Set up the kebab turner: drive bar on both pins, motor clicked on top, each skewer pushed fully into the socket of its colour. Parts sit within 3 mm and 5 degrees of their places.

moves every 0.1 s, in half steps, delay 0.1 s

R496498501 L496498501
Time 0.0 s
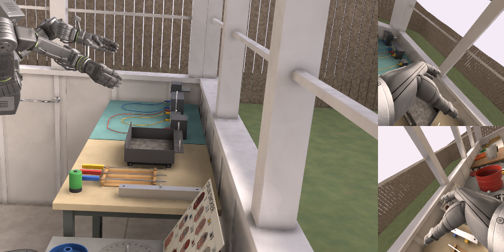C517 R445579653589534531531507405081t513490603i518589604m503590605r489590602l476588586e358543604 L422561732579527445446490417081t513510603i518411604m503411605r489410602l476412586e340554802

B502502504
B507507516
B514515531
B521522546
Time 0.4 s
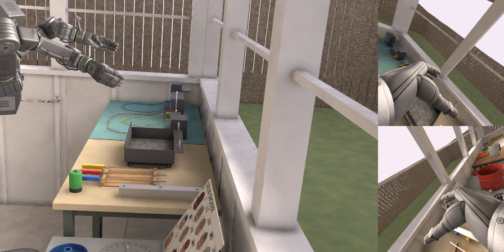C517 R447579658588534534534508406081t513490603i518589604m503590605r489590602l476588586e360543607 L422561737581528448448491415081t513510603i518411604m503411605r489410602l476412586e339554804

B526528558
R501498513 B529533567
B531536571
B531536573
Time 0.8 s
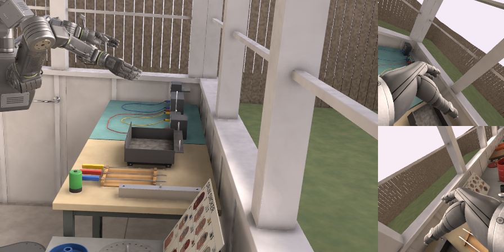C517 R457579703580535549549507413081t513490603i518589604m503590605r489590602l476588586e379543633 L418562776589528463464490407081t513510603i518411604m503411605r489410602l476412586e325554824

B530534570
B527531564
B524526554
B518520542
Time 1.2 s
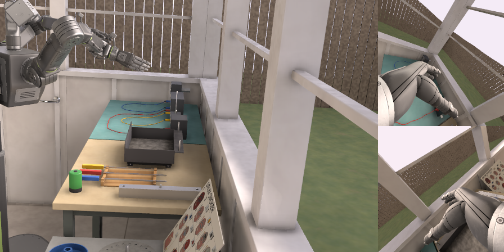C517 R457579752569535563565507425081t513490603i518589604m503590605r489590602l476588586e395543668 L405561816594527481483490402081t513510603i518411604m503411605r489410602l476412586e304554844

B512513527
B505505512
hold
hold
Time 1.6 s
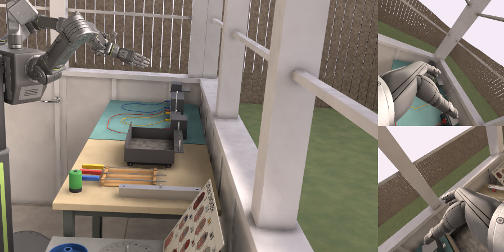C517 R454579769565535568570507429081t513490603i518589604m503590605r489590602l476588586e399543685 L398561829595527487490490401081t513510603i518411604m503411605r489410602l476412586e293554852

hold
hold
hold
hold
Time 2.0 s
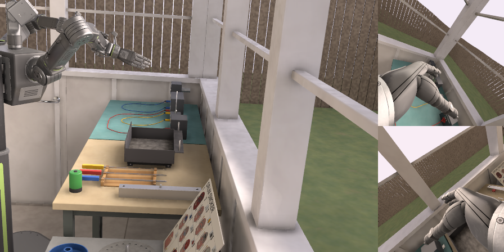C517 R455579767565534568570507429081t513490603i518589604m503590605r489590602l476588586e400543685 L399561827595528487490490401081t513510603i518411604m503411605r489410602l476412586e294554852

hold
hold
hold
hold
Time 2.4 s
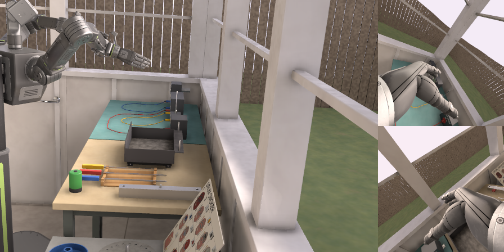C517 R455579767565534568570507429081t513490603i518589604m503590605r489590602l476588586e400543685 L399561828595528487490490401081t513510603i518411604m503411605r489410602l476412586e294554852

hold
hold
hold
R496500501502500501500
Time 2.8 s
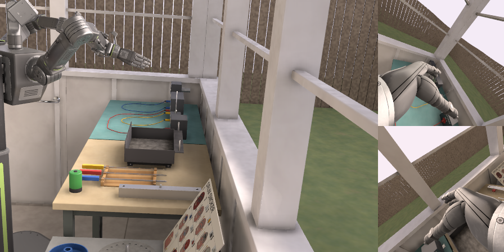C517 R455579768565535568570507429081t513490603i518589604m503590605r489590602l476588586e400543685 L399561828595528487490490401081t513510603i518411604m503411605r489410602l476412586e294554852

R495508509508498508500
R492522529522494525500e522518502
R488540553542488544500e539534502
R479554579565484567500e553554502
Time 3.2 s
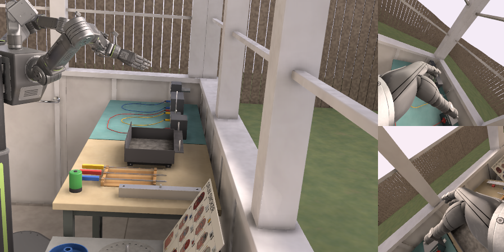C517 R455581770561534571571517431081t513490603i518589604m503590605r489590602l476588586e401544685 L399561828595528487490490401081t513510603i518411604m503411605r489410602l476412586e294554852

R467556601587484592500e568576502
R454546618610486616500e575602499
R448518627630490640500e577626498
R456476619651498663500e572652494
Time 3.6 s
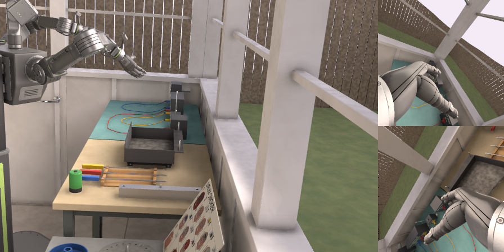C517 R449590787540521589550577460081t513490603i518589604m503590605r489590602l476588586e411554685 L399561828595528487490490401081t513510603i518411604m503411605r489410602l476412586e294554852

R486426591668510684500e562674494
R541384542683520700500e545694487
R616366467695530714500e517706482
R699382373706540721500e486712474
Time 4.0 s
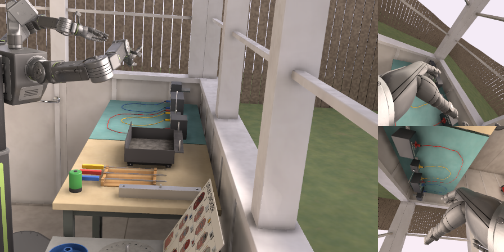C517 R448578802548478585457579544081t513490603i518589604m503590605r489590602l476588586e421579685 L399561828595528487490490401081t513510603i518411604m503411605r489410602l476412586e294554852

R769442269715550719500
R799538170721562710500
R784650089723576694500
R722748033723588673500e379666466
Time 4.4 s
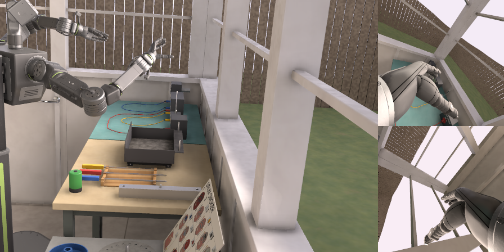C517 R491570766592494539467433566081t513490603i518589604m503590605r489590602l476588586e417611680 L399561828595528487490490401081t513510603i518411604m503411605r489410602l476412586e294554852

R627818010717600649500e364640466
R522850023706612621500e358610466
R427844067683618597500e359584471
R360810133655616572500e370562476
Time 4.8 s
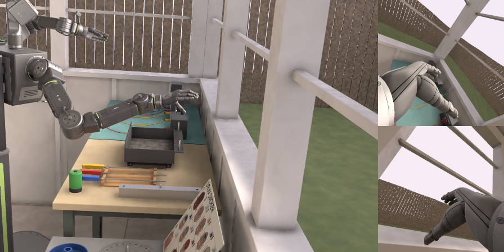C517 R513619690587547515548424456081t513490603i518589604m503590605r489590602l476588586e397635673 L399561828595528487490490401081t513510603i518411604m503411605r489410602l476412586e294554852

R330758208624606554500e387542482
R336698286593590539500e410528488
R368634357563566527500e440516492
R416578420537542516500e466508497
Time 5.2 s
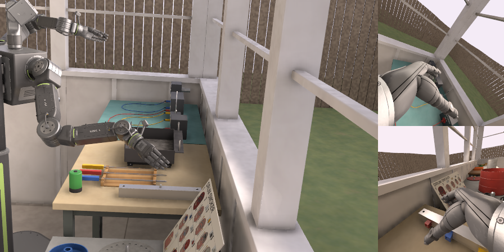C517 R489660644576565508521488403081t513490603i518589604m503590605r489590602l476588586e377643670 L399561828595527487490490401081t513510603i518411604m503411605r489410602l476412586e294554852

R456536461
hold
R493502496
hold
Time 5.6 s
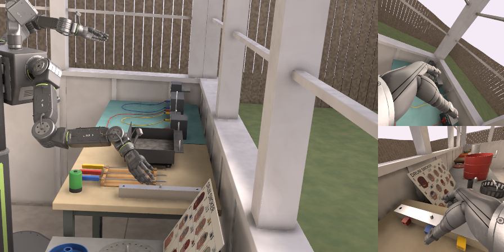C517 R481667636573568506508500400081t513490603i518589604m503590605r489590602l476588586e373644669 L399561828595528487490490401081t513510603i518411604m503411605r489410602l476412586e294554852

hold
hold
hold
R496496501
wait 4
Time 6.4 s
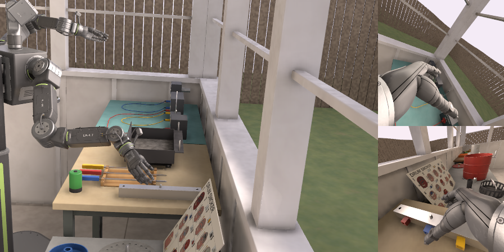C517 R481667637573568506508500400081t513490603i518589604m503590605r489590602l476588586e372644669 L399561828595528487490490401081t513510603i518411604m503411605r489410602l476412586e294554852

R497496497t500502501i500499500m500499500r500497500l500498501
R495496497t500510503i500495502m500497501r500495500l500497502
R493498494t500504501i500496501m500495500
R493498494t500507502i500493502m500496500r500495500l500496502
R493498494500502500500t500500499i500498500m500500499r500498500l500499500
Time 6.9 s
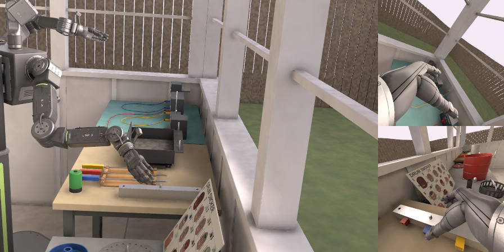C517 R481667636573568506508500400077t513496605i518585606m503586606r490585602l476585587e372644669 L399561828595528487490490401081t513510603i518411604m503411605r489410602l476412586e294554852

R493498494t500503500i500496500m500496500r500495500l500497501
R493500494i500498499m500495500l500500501
R494500492t500503499i500497499r500495500l500496502
Rt500503500i500497500m500495500l500496502
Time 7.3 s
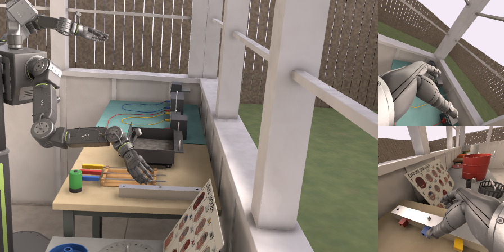C517 R480667635573568505507500400070t513498605i518580606m503582605r490580602l476583588e372644669 L399561828595528487490490401081t513510603i518411604m503411605r489410602l476412586e294554852

R496502493t500503500i500495500m500495500r500495500
R495504495t500504500m500495500l500498501
R495504495t500503500i500499500m500499500r500496500l500497501
R495506495t500512500i500495500m500498500r500497500l500497501
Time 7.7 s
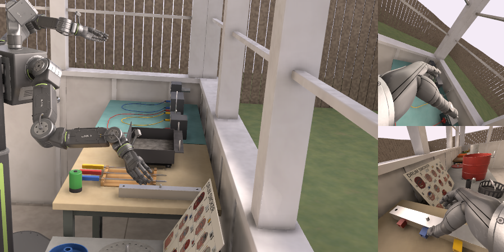C517 R480667634573568505507500400060t513503605i518575605m503576605r490575602l477577591e372644669 L399561828595528487490490401081t513510603i518411604m503411605r489410602l476412586e294554852

R497512495500502500500t500502500i500496500m500496500r500497500
R503526497t500502500i500498500m500498500l500499500
R509540498t500509499i500494500m500495500l500498500
R511552499t500499500i500499500m500499500l500499500
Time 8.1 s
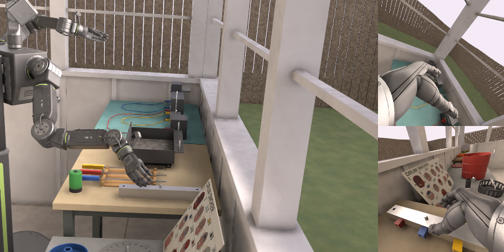C517 R480670633573568505506500400053t513508605i517572605m504574605r490572602l477574592e372645670 L399561828595528487490490401081t513510603i518411604m503411605r489410602l476412586e294554852

R512556501t500507500i500495500m500497500r500499500l500499500
R508552500t500496500i500501500
R506544502r500499500
R502528501e509502505
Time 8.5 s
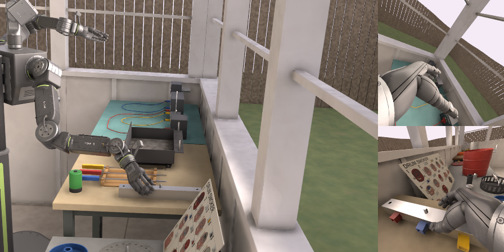C517 R482679633573568505506500400046t513511605i517569605m504571605r490571602l477573592e375647673 L399561828595528487490490401081t513510603i518411604m503411605r489410602l476412586e294554852

hold
hold
Rt500502500i500497500m500497500r500497500
Rt500505500i500495500m500495500r500495500
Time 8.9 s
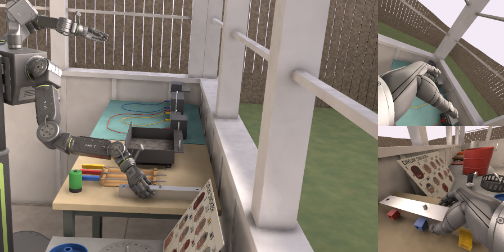C517 R483682633573568505506500400049t513509605i518570605m504570605r490571602l477573592e376648673 L399561828595527487490490401081t513510603i518411604m503411605r489410602l476412586e294554852

Rm500495500r500495500
Rt500504500i500495500m500495500r500495500
Rt500504500i500495500m500495500r500495500
Rt500504500i500495500m500495500r500495500
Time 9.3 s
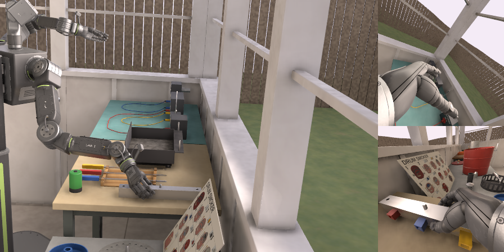C517 R483682633573568505506500400038t513513605i517564605m504564605r490565602l477573592e376647673 L399561828595528487490490401081t513510603i518411604m503411605r489410602l476412586e294554852

Rt500499500i500495500m500495500r500495500
Ri500494500m500495500r500495500
Rt500502500i500499500m500499500r500494500
Rt501514498i500496499m500499499
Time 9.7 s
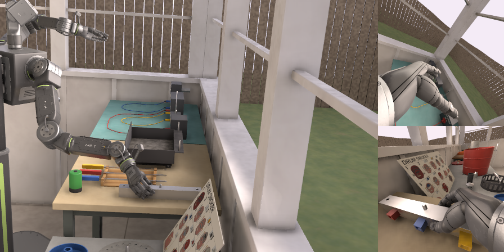C517 R483682633573568505506500400034t513512605i518559606m504559606r490559602l477573592e376647673 L399561828595528487490490401081t513510603i518411604m503411605r489410602l476412586e294554852

Rt501524495i500492498m500498499r500497499l500499500
Rt501522495m500496499r500497499
Rt501523494i500490497m500495498r500496499
Rt502525493i499489497m500494498l500499500
Rt502527492i499487496m500493498r500495499
Rm500494498
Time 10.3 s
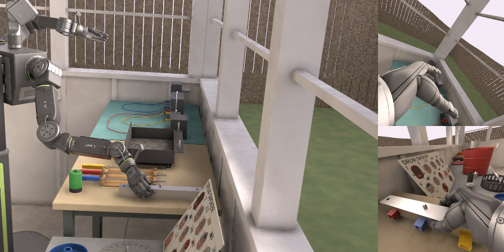C517 R483682634573568505506500400031t513515605i518559605m504559605r489559602l477571592e376648673 L399561828595528487490490401081t513510603i518411604m503411605r489410602l476412586e294554852

Rl500499500
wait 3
R496478499
R498454499
R498418499
